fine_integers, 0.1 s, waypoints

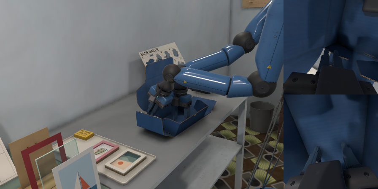R 480 167 15, 0 0 -100, 99 -13 0, 55. L 554 299 89, 53 -8 -85, -84 13 -53, 13. Base. Camera -24 1159 535, 56 -76 -33, -82 -57 -8
48010,16697,1479,-23564,-20769,-42,5517,55433,29942,8879,-17723,20566,-5910,1254,0,0,0

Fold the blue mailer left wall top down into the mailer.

47804,16671,1850,-23755,-20601,-156,5509,55605,30089,8408,-17877,20688,-5691,1301,1,3,-7
